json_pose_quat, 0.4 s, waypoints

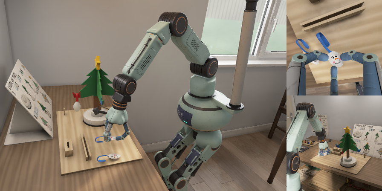R 554 170 828, 19 4 -98, -74 -65 -17, 34, tips 0 -24 132, 22 12 132, -22 12 132. Base. Camera 799 916 1372, -42 -82 -39, -90 42 9
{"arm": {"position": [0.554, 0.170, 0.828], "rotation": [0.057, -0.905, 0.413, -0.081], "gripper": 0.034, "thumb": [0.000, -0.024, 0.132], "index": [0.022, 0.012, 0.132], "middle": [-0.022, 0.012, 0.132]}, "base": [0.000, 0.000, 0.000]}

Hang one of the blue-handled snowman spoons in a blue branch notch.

{"arm": {"position": [0.523, 0.156, 0.867], "rotation": [0.170, -0.882, 0.401, -0.182], "gripper": 0.019, "thumb": [0.000, -0.023, 0.131], "index": [0.015, 0.009, 0.128], "middle": [-0.015, 0.011, 0.129]}}
